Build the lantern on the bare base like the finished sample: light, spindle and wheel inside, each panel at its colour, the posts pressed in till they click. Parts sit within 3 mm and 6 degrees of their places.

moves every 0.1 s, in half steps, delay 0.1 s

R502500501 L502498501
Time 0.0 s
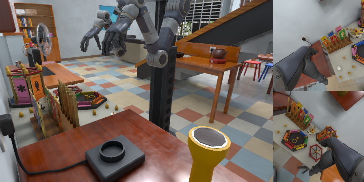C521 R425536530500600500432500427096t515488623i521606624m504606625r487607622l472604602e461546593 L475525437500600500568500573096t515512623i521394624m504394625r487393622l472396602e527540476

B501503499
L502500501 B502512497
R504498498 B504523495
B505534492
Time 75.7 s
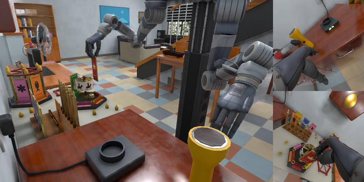C521 R437547491493600494422491438000t514539624i523553626m506554625r490543556l478542551e501530571 L567570360500600500577500564096t515512623i521394624m504394625r487393622l472396602e591559438

R502568501e535522493
R500546500e505474522
R502528501e480432546
R503514503e480444533
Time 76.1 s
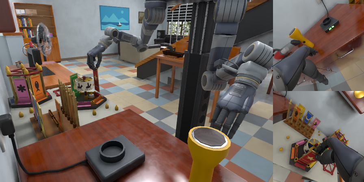C521 R437560491493600495422492438000t514539624i523553626m506554625r490543556l478542551e504526575 L566570359500600500577500564096t515512623i521394624m504394625r487393622l472396602e591559438

hold
hold
hold
hold
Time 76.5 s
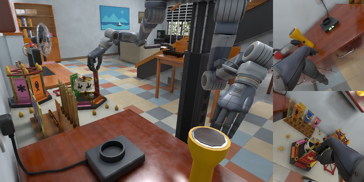C521 R437561491493600495422492438000t514539624i523553626m506554625r490543556l478542551e503523576 L566570359500600500577500564096t515512623i521394624m504394625r487393622l472396602e591559439

hold
R504502501500498503500
R504506501502496504500
R504508501
R503508500e498492506
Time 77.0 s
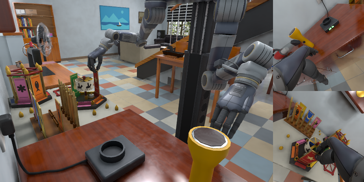C521 R437562492492600495423491437000t514539624i523553626m506554625r490543556l478542551e504523576 L566570359500600500577500564096t515512623i521394624m504394625r487393622l472396602e591559439

R503510500e495488506
R502510501e498492506
R502506501
Rt500514495i499492497
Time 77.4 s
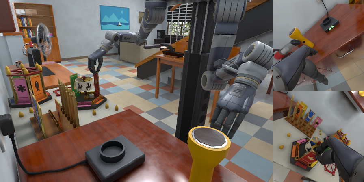C521 R437565492492600495423491437000t514539624i523553626m506554625r490543556l478542551e503522577 L566570359500600500577500564096t515512623i521394624m504394625r487393622l472396602e591559438

hold
hold
hold
R503504500500492500500
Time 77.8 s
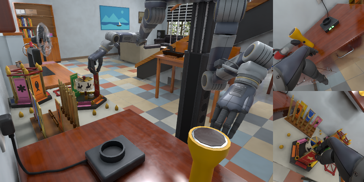C521 R437565492492600495423491437000t514539624i525553626m506554625r490543556l478542551e503522577 L566570359500600500577500564096t515512623i521394624m504394625r487393622l472396602e591559438

R504510501500486500500e492474512
R503510503500484500500e487464515
R502506501500484500500t500510497i498494498m500496499e484466513
R502504501t500504499i499498499m500499500
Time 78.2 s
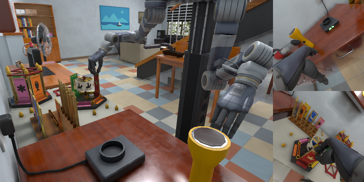C521 R437567492492600495430491429000t514539624i525553626m506553625r490543556l478542551e501515580 L566570359500600500577500564096t515512623i521394624m504394625r487393622l472396602e591559438

Rt500499500i500500499m500501500
Rt500498500i500502500m500503500
Rt499497500i500503500m500504500
Rt500496500i500504500m500505500
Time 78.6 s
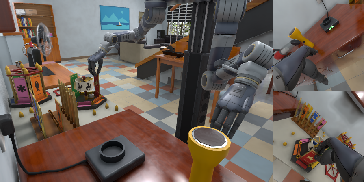C521 R437567492493600495432491428003t515536625i525555626m506555625r490543556l478542551e500515580 L566570359500600500577500564096t515512623i521394624m504394625r487393622l472396602e591559438

Rt500494500i500508500m500507500r500500503l500499504
Rt501496500i499506500r500499504l500499503
Rr500498507l501498506
Rr500499504l500500503
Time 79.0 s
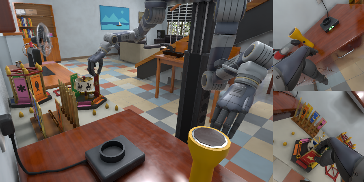C521 R437567492493600495432491428016t515531625i524562626m506562625r490542559l478541554e500515580 L566570359500600500577500564096t515512623i521394624m504394625r487393622l472396602e591559438

Rr500501503l500500503
Rm501501500r500500502l500500502
Rr500500502
hold
Rr500499501l501500501
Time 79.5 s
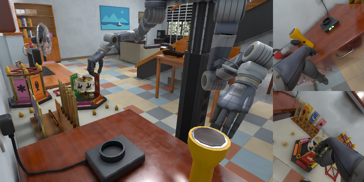C521 R437567492493600495432491428017t515531625i524563626m507563625r490541564l478540558e500515580 L566570359500600500577500564096t515512623i521394624m504394625r487393622l472396602e591559438

R503498500500502500500t500505500i500494500m500496500r500499502l501499502
R503498500499512502500t500506500i500493500m500495500
R501498498499522502500i500493499
R501498498500518500500t500505500i500493499m500495500e506524490
Rt500505500i500494500m500495500
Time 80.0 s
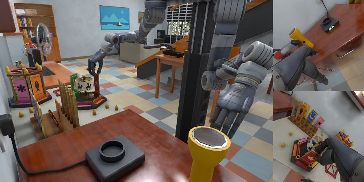C521 R437567492492600495425490434007t515536625i524557626m507559625r490540566l479539560e503519578 L566570359500600500577500564096t515512623i521394624m504394625r487393622l472396602e591559438

Rt500505500m500495500
Rt500500499i500500499m500495500
Rt500506498i499495498m500499499l500500499
Rt501512496i498493497m499497498r500500497l500500498
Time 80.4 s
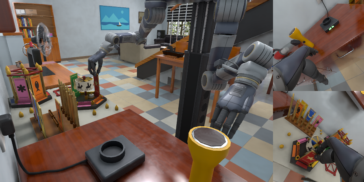C521 R437567491492600495423491436001t515537625i524553626m507554626r490540566l479539560e502520578 L566570359500600500577500564096t515512623i521394624m504394625r487393622l472396602e591559438

Rt502518494i498491497m499496497l501500497
R503496500500494500500m499494497r500500497e492480509
R504496501500488500500r500500497l501501497e484460515
R503498503500484500500i497490496r500500497e481454516
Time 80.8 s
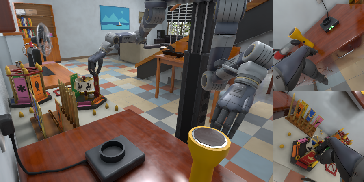C521 R437567491492600495426491434000t515539625i525553626m506554625r490540563l479539557e500516579 L566570359500600500577500564096t515512623i521394624m504394625r487393622l472396602e591558439

R502500501499486502500t501512496i498492497m500496498r500500498l500500499e481458513
R502500501499492502500t500504499i499497499m500499499r500500501l500499501
R502500501500496500500t500499500i500501500m500501500r500500502
Rt499498500i500502500m500503500
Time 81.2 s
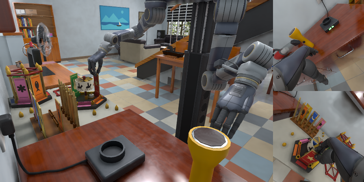C521 R437567492492600494431490428000t516538625i525554626m506554625r490540562l479539556e498510581 L566570359500600500577500564096t515512623i521394624m504394625r487393622l472396602e591559438

Rt499497500i500503500m500504501
Rt500497499i500503499m500504500
R503498500i500503500m500502500
Rt500499500i499503500r500500501l500500501
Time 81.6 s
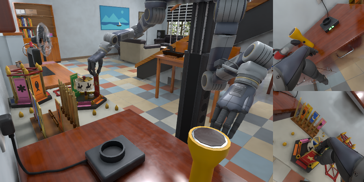C521 R437567492492600494432491428007t515535625i525557626m506558625r490540563l479539557e498510581 L566570359500600500577500564096t515512623i521394624m504394625r487393622l472396602e591559438

Ri499501500r500500502l500500502
hold
Rr500500502
Rl500500501
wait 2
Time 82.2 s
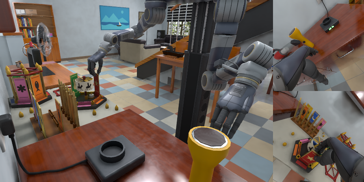C521 R437567492492600494432490428009t515535625i524559626m506558625r490540566l479539559e498510581 L566570359500600500577500564096t515512623i521394624m504394625r487393622l472396602e591559438

hold
hold
hold
Rt500496499i500504499m500505500
hold
Rt500497500i500504500
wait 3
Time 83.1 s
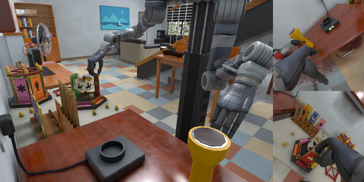C521 R437567492492600494432491428017t515531625i524563626m506563625r490540566l479539559e498510581 L566570359500600500577500564096t515512623i521394624m504394625r487393622l472396602e591559438

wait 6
R503486500
R501472498
R497462495
R489458485t500499500
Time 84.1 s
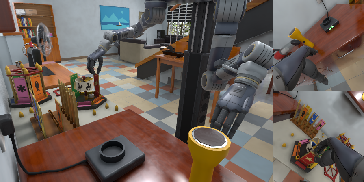C521 R437563491492600494432490428017t515531625i524563626m506563625r490540566l479539559e497508582 L566570359500600500577500564096t515512623i521394624m504394625r487393622l472396602e591559438

R472452465500502500500
R456450447
R444460429500504500500e409486444
R438472421e408488432
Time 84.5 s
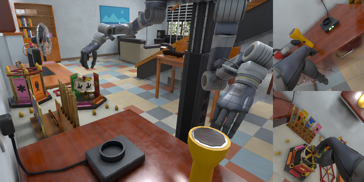C521 R427552480493600495430491429018t515530625i524563626m506563625r490540566l479539559e481504574 L566570359500600500577500564096t515512623i521394624m504394625r487393622l472396602e591559438

R437484420500504500500e416494423
R437494420500506500500e427496422
R435500419500506500500e433496415
R435506419e443498412
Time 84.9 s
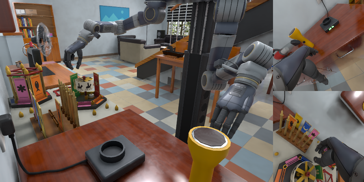C521 R412551462494600495427492432018t515530625i524563626m506563625r490540566l479539559e463502556 L566570359500600500577500564096t515512623i521394624m504394625r487393622l472396602e591559439

R438512419499504502500e451500409
R437516420499506502500e459502405
R437516420499506502500e466502401
R437520420502504501500e474500394
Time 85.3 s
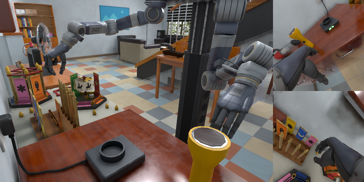C521 R398554443495600495425493434018t515530625i524563626m506563625r490540566l479539559e454502534 L566570359500600500577500564096t515512623i521394624m504394625r487393622l472396602e591559439

R438522421502504501500e484500392
R440524426499504502500e492502389
R446522436
R458518451500502503500
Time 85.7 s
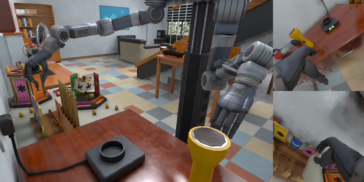C521 R385559426495600495424494436018t515530625i524563626m506563625r490540566l479539559e452502510 L566570359500600500577500564096t515512623i521394624m504394625r487393622l472396602e591559439

R472514468
R485508484
R493504496
hold
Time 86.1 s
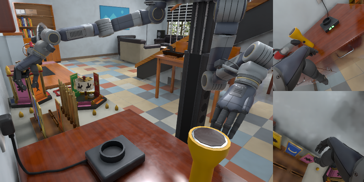C521 R381562421495600496423493436018t515530625i524563626m506563625r490540566l479539559e453503500 L567570359500600500577500564096t515512623i521394624m504394625r487393622l472396602e591559439

hold
hold
hold
R505510504
R505520504t500505500i500495500m500496500
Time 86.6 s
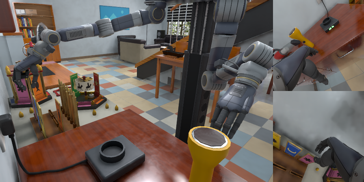C521 R381563421494600496423493436018t515530625i524563626m506563625r490540566l479539559e453503500 L566570359500600500577500564096t515512623i521394624m504394625r487393622l472396602e591559439

R505526504t500506500
R503528503t500506500i500494500m500496500
R503522503t500505500i500494500m500495500
R503514503t500505500i500494500
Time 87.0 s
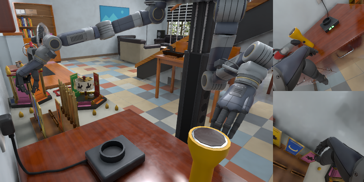C521 R381569421494600496423493436006t515537625i524557626m506558625r490540566l479539559e455506499 L566570359500600500577500564096t515512623i521394624m504394625r487393622l472396602e591559439

Rt500505500i500494500m500495500
Rt500502499i500498499m500495500
Rt500500499m500495500
Rt500508497i499495498m500499498
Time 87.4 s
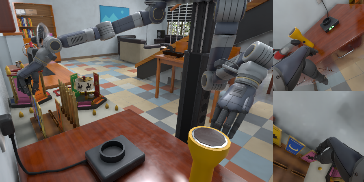C521 R381570421494600496423493436002t515537625i524554626m506553626r490540566l479539559e455506498 L566570359500600500577500564096t515512623i521394624m504394625r487393622l472396602e591559439

Rt501515495i498493498m500498497r500500498l500501498
Rt502520494i498492498m499496497r500500497l501500497
Rt502517494i498491497m499494497l501501497
Rr500500497l501501497
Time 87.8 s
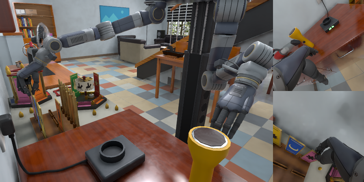C521 R381570421494600496423493436000t515540624i524554626m506555625r491540563l479539557e455506498 L566570359500600500577500564096t515512623i521394624m504394625r487393622l472396602e591559439

R504498501i497490496r500500497
Rl500500498
Rr500500497l500500498
R503496503
Rr499501497l500501498
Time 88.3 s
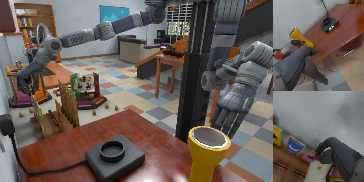C521 R381570421494600496423493437000t515540624i524553626m506554625r491540559l479540554e455506499 L566570359500600500577500564096t515512623i521394624m504394625r487393622l472396602e591559439

hold
R503492503
R503480503r500501499l500501499
R503466503
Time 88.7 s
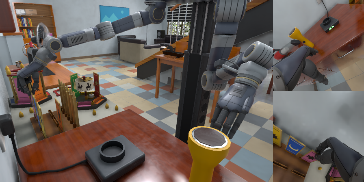C521 R381569422494600496423493436000t515540624i524553626m506554625r490541557l479541552e454506499 L566570359500600500577500564096t515512623i521394624m504394625r487393622l472396602e591559439

R505452504
R507446514498496499500r500501499e488474529
R511446527498488499500
R513454543500480500500
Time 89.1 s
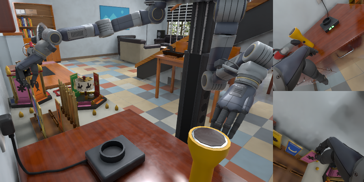C521 R382558423494600495425493435000t515540624i524553626m506554625r490542556l478542551e452501507 L567571359500600500577500564096t515512623i521394624m504394625r487393622l472396602e591559439

R517460554500472500500
R521468562500466500500
R527478564498464499500
R532490564498466499500
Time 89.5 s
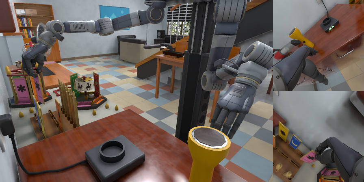C521 R385550436495600494441492420000t515540624i524553626m506554625r490542556l478542551e452503523 L566570359500600500577500564096t515512623i521394624m504394625r487393622l472396602e591559439

R538498561500466500500e513516558
R544506556500464500500
R552512550498464499500
R560518540500466497500
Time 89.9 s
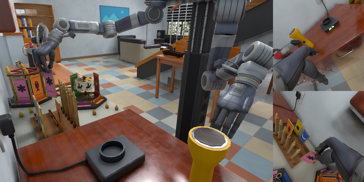C521 R394551448497600492465491407000t515540624i524553626m506554625r490542556l478542551e456508535 L566570359500600500577500564096t515512623i521394624m504394625r487393622l472396602e591559439

R562518532501466498500
R566518524500466500500e518520528
R568520518500466500500e518518525
R568520516501466498500e517518517
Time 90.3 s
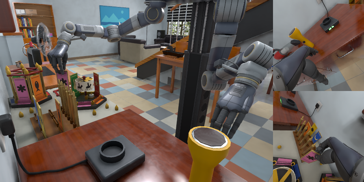C521 R408555455499600491490491401000t515540624i524553626m506554625r490542556l478542551e461514543 L566570359500600500577500564096t515512623i521394624m504394625r487393622l472396602e591559438

R563518512500470497500e514518512
R557516507498476499500e514516512
R551514504500484500500
R544510503501490498500
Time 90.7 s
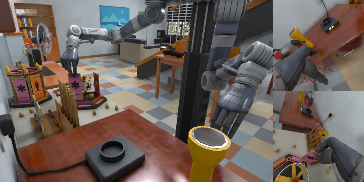C521 R421559457501600491511491401000t515540624i524553626m506554625r490542556l478542551e464518546 L566570359500600500577500564096t515512623i521394624m504394625r487393622l472396602e591558439

R531508503
R518506500500498500500
hold
hold
